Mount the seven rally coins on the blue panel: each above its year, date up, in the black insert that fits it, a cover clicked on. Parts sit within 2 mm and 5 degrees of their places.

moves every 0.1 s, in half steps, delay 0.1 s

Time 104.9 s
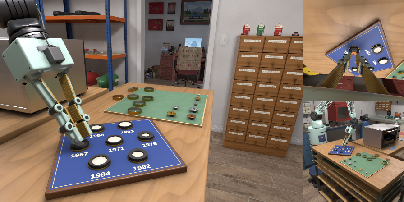C518 R455554360545587480541500591021e417370334

R500506500
hold
R500502500
hold
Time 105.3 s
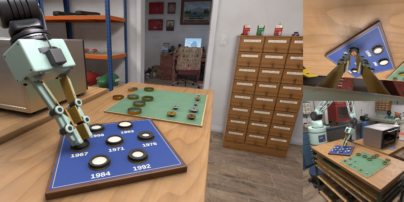C518 R455555360543588481541499591022e418370334

hold
R500500500500500500510
R500500500500500500505
hold
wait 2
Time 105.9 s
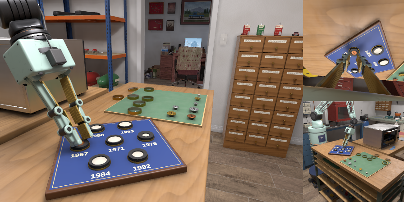C518 R455555360543588481541499591027e418370334

hold
R500494500
R501486503
R505476507502502501500
R515472515503506504512
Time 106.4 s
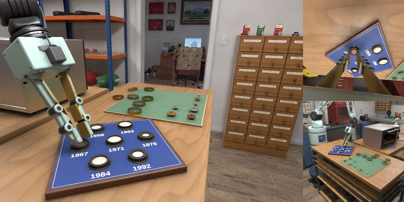C518 R455552360543588481541499591027e419368332

R533474532503512506500
R551482553504520509500
R570492577507528513500
R583498591508532514500
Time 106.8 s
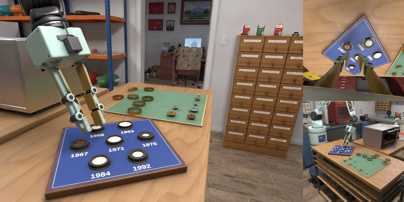C518 R464548370535591479553499585039e430368332

R592502598512534516500
R592502598515536515500
R594502599517536511500
R595502602518536510500
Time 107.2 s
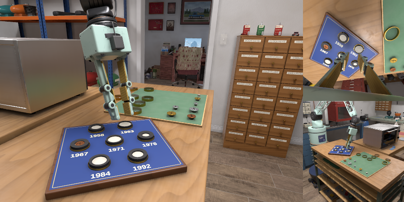C518 R483548391519596478573501568039e449377335

R593504601519536511500
R596502600520536509500
R596502600521536507500
R593502601522536505500
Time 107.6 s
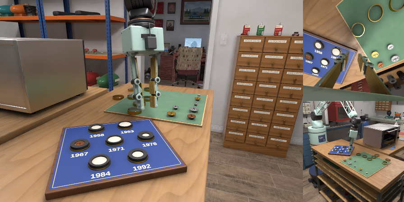C518 R500548409508598483587502549039e462386338

R593502601524536506500
R594504604525536504500
R595504602524536502500
R595504602524536502500
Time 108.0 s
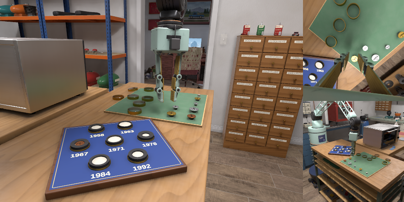C518 R521548432500600496598501522039e480404342

R594502604525536500500
R595504602526538498500
R592506603525538496500
R591508600525536496500
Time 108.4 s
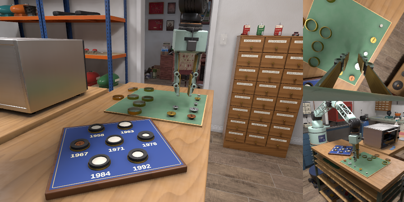C518 R538548450499600508600501499039e488418345

R585512594523534495500
R574512581522530494500
R552514563517522493500
R534514542512514495500
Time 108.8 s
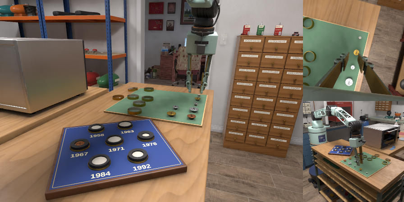C518 R554549467503598519597501477039e495442348

R517510523509506496500
R507508513
hold
hold
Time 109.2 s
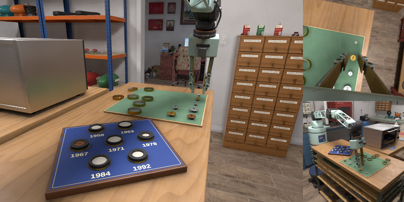C518 R557551471506597523596501473039e497450349

hold
hold
hold
hold
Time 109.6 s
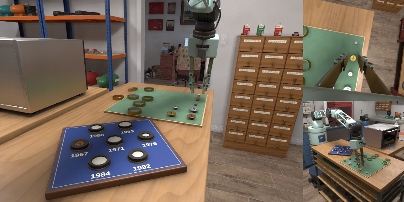C518 R557551471506597523596500473039e496449349

hold
R502508501
R503518499
R501528498
R500530500
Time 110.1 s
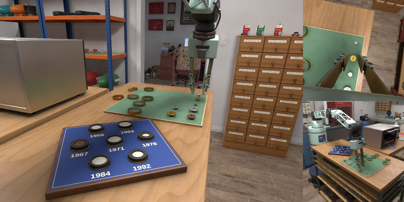C518 R557553471506597523596500473039e496450349

R500524500
R500518500
R500508500
hold
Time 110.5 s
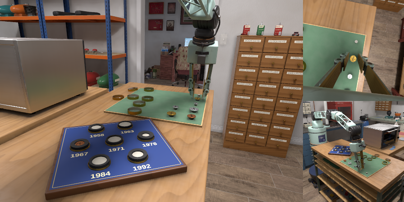C518 R557558471506597523596500473039e497453349

hold
R500500500
R500500500500500500483
hold
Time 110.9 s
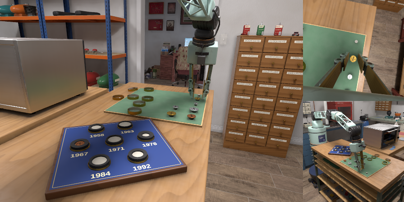C518 R557559471506597523596500473039e497453349

hold
hold
hold
hold
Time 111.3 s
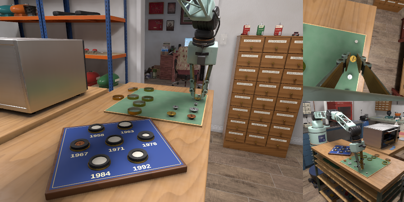C518 R557559471506597523596500473027e497453349

R500500500500500500493
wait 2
R500490500
R500478500500502500504
R494462494
R484458487498504499500
R469462474498506499500
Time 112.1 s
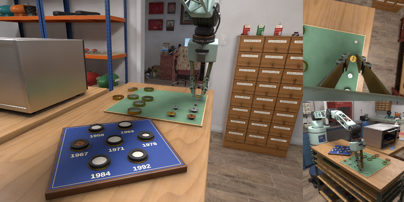C518 R557555471506597524596500472027e496449349

R457470463498510499500
R445482450497514501500
R436490442497516501500
R429498438496516503500
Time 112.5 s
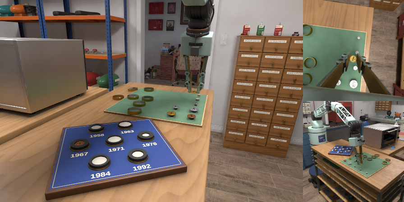C518 R547548462509597524593500464027e489418344

R418500430496518503500
R409500421495522502500
R403500415495522502500
R402498412494524503500
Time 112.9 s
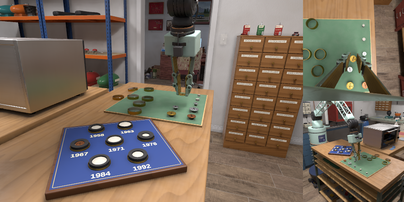C518 R533549450512596524589500454027e481401340

R402502412494524503500
R403502415494524503500
R403502415494524503500
R403500415494524503500
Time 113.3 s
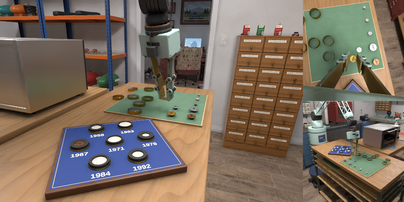C518 R512548432516596522579501439027e469384335

R403500415494524503500
R405502416494524503500
R406504414494524503500
R404502413495524502500
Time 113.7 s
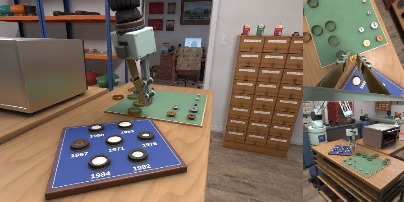C518 R490548412519596519567502425027e453370329

R406504414495524502500
R406508417495524502500
R414516423495522502500
R425518434495518502500
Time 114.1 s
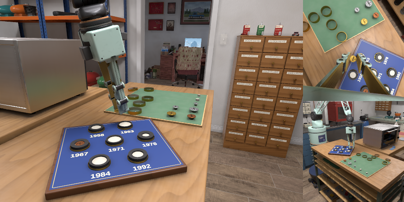C518 R470549395521597515553502415027e441363326

R447522451495514502500
R467522468495510502500
R485520485
R494514494
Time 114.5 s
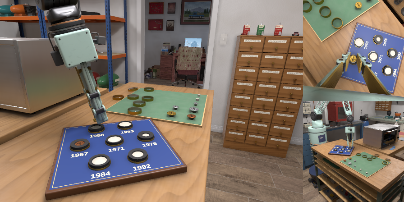C518 R460552386522597512546501411027e435363327

hold
hold
R502502501
hold
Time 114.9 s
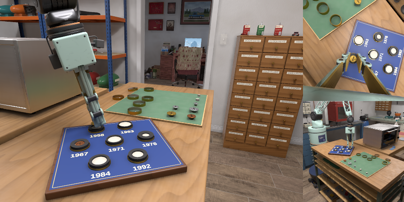C518 R459554385521597511545500411027e435364328

hold
hold
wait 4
R498500499
hold
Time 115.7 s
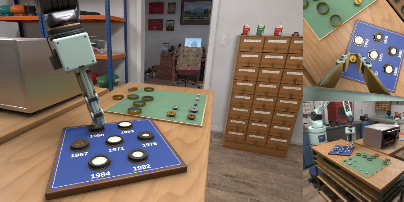C518 R460554385521597511546500411027e435364328

hold
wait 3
R500502500500500500507
R500506500498500499500
R500506500
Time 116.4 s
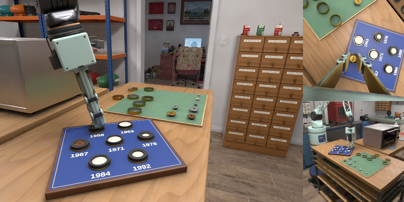C518 R459554385521597511546500411027e435364328

R500506500
hold
R500502500
hold
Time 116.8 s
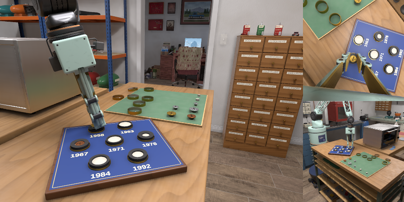C518 R459555385522597510546499411028e435365329

hold
hold
R500500500500500500510
R500500500500500500505
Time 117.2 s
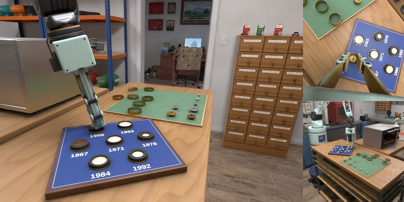C518 R459555385522597510546499411028e435365329

hold
hold
hold
hold
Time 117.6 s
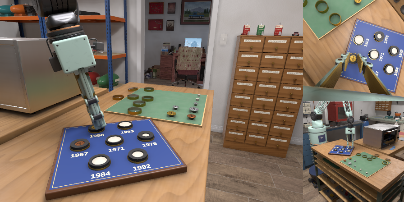C518 R459555385522597510546499411033e435365329

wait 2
R500492500
R502484501
R507476504499500502500
R516474509499500502512
R536476522498500504500
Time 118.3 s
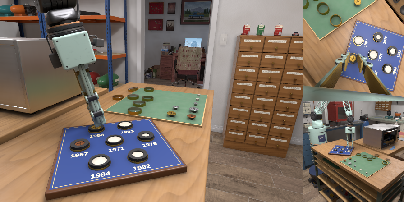C518 R460552385521597510546499411033e436363326

R555480532497500505500
R578490545495500509500
R592498553496498511500
R601500557496498511500
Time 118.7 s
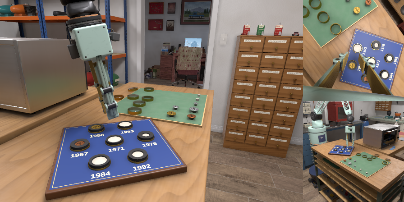C518 R473548393517598507546499411045e448365327

R604502559497498510500
R604500559498498508500
R604502559498498508500
R603502558498498508500
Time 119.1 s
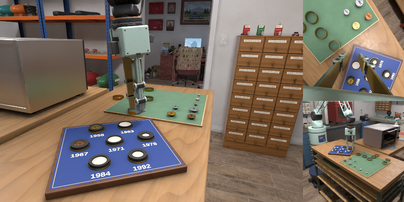C518 R491548403509599503547499412045e460373330

R601506557500500509500
R592510553501500507500
R581512544500498504500
R557512533501498503500
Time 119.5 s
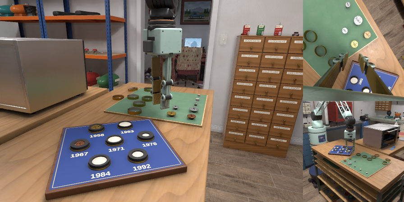C518 R514549416501600500547499412045e478390335

R537514520
R518512510
R505508503
hold
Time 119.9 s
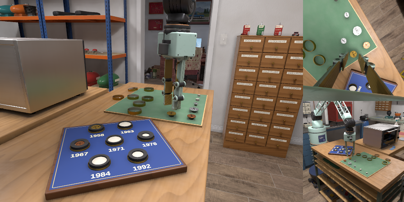C518 R521552420499600500548500412045e481395336

hold
hold
hold
hold
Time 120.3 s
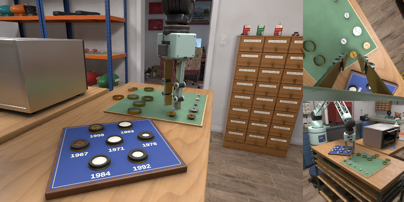C518 R520552420500600500548500412045e481394336

R499508502
R499516502
R500526500
R502528501
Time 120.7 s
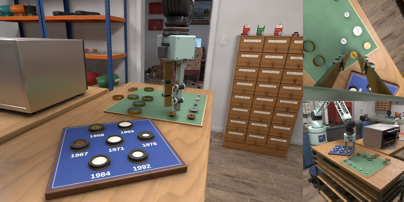C518 R520555420500600500548500412045e481396337

R500524500
R500518500
R498510499
R500504500
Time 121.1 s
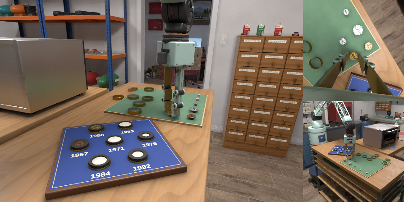C518 R520559420500600500548500412045e482398338

R500502500
R500500500500500500483
hold
hold
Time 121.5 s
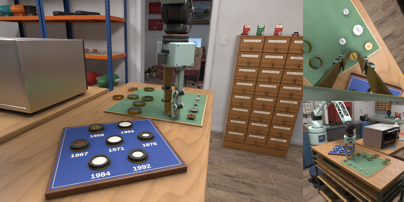C518 R520559420500600500548500412042e482398338

hold
hold
hold
R500500500500500500493
R500500500500500500504
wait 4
R500488500
R500476500
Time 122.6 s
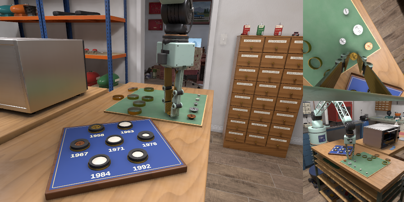C518 R520559420500600500548500412033e482398338

R497462494500502500500
R488458484499506502500
R474460468499514502500
R459468450497520501500
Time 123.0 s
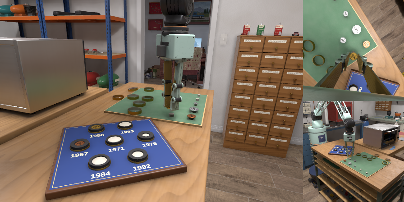C518 R518550417500600501544501410033e479390334

R443484433498526499500
R432494420497532501500
R425500411497536501500
R424500410496536503500
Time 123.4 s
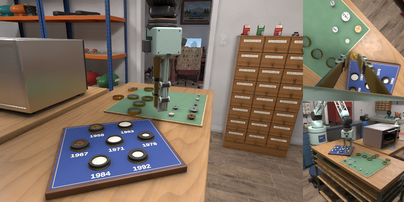C518 R507548404501600502526502404033e474379329

R424500410495536504500
R424500410495536504500
R425504411495536504500
R427508412495534502500
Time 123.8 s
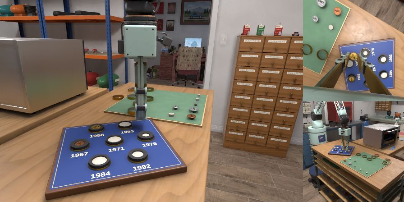C518 R491549385501600502500502400033e466368323

R432514420495532502500
R443518430496528503500
R459520450496520503500
R473520469496512503500
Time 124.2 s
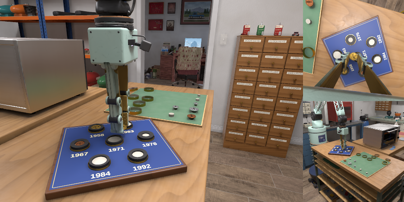C518 R478551369502600502479502402033e460361319

R487518486496506503500
R496514495
hold
hold
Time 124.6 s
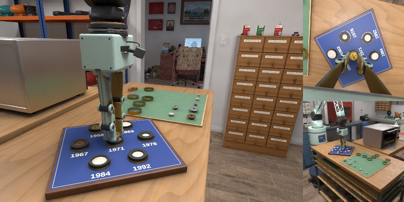C518 R476555367500600500475500403033e459363321

hold
hold
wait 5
R500502500498500499507
R500506500
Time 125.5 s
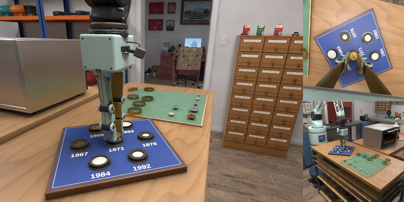C518 R476555367501600500475500403033e459363321

R500508500
R500506500
R500504500
hold
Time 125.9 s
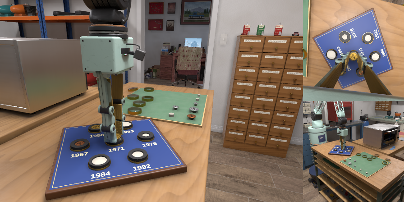C518 R476556367501600499475499403033e459364322

hold
hold
R500500500500500500510
R500500500500500500506
hold
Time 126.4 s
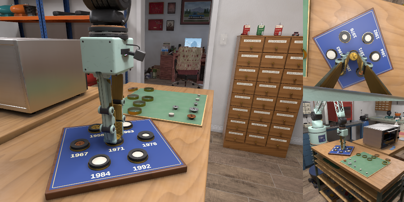C518 R476556367501600499475499403034e459364322

hold
hold
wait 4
R500492500
R502484501
